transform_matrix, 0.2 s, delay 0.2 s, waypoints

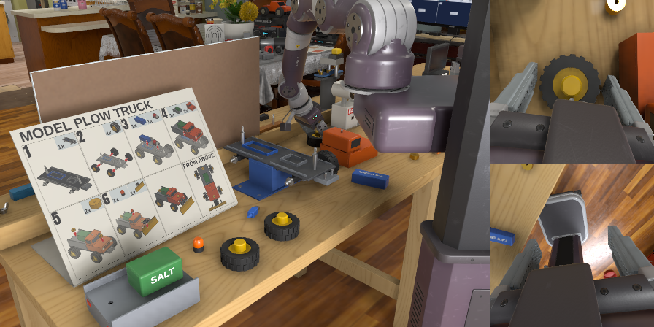R 326 -127 1019, 0 0 -100, 0 -100 0, 94. L 556 223 822, 27 -47 -84, -87 -50 -1, 92. Base. Camera -801 406 1329, 91 4 -40, 4 -100 -2
right matrix: 1.000 0.000 -0.002 0.326 0.000 -1.000 -0.001 -0.127 -0.002 0.001 -1.000 1.019; gripper: 0.094
left matrix: 0.414 -0.868 0.273 0.556 -0.731 -0.496 -0.469 0.223 0.542 -0.005 -0.840 0.822; gripper: 0.092
base: 0.000 0.000 0.000

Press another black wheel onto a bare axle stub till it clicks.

right matrix: 1.000 0.000 -0.001 0.326 0.000 -1.000 0.000 -0.127 -0.001 0.000 -1.000 1.019
left matrix: 0.415 -0.867 0.277 0.558 -0.730 -0.499 -0.467 0.223 0.542 -0.009 -0.840 0.820
